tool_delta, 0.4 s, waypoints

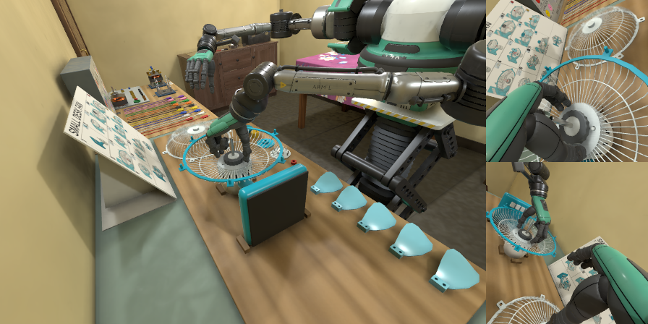R -141 210 753, -6 91 -41, -13 -42 -90, 96, tips 15 -12 123, 21 106 124, 4 106 125, -13 107 122, -28 104 102. L -57 308 484, 1 100 0, 87 -1 -49, 66, tips 16 -5 125, 23 -86 126, 6 -86 125, -10 -42 62, -21 -39 56. Base. Camera 1246, -5 57 82, 100 9 0

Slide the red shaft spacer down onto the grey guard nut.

R500500500t500500500i500500500m500500500r500500500l500500500 L500500476500500500499t499499500i500500500m500499500r500500503l501500504 B500500500
